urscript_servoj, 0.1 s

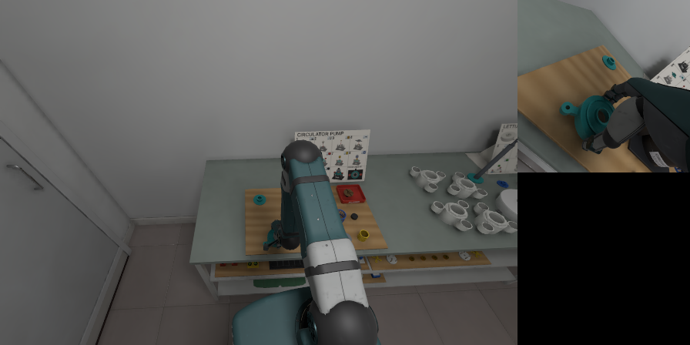R joints 3 68 125 -49 0, 463 -7 802, 0 0 -100, 100 -5 0, 77, tips 15 2 124, 24 94 125, 6 94 125. Torso joints 787. Camera 19 158 1739, 67 -12 -73, -18 -98 0
servoj([0.0553, 1.1798, 2.1739, -0.8552, -0.0045])
rq_move(51)
set_thumb([0.015, 0.002, 0.124])
set_index([0.024, 0.094, 0.125])
set_middle([0.006, 0.094, 0.125])
set_torso([0.787])

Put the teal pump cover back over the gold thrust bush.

servoj([0.0550, 1.0581, 2.2556, -0.8143, -0.0042])
rq_move(90)
set_thumb([0.016, 0.024, 0.124])
set_index([0.023, 0.082, 0.126])
set_middle([0.006, 0.084, 0.125])
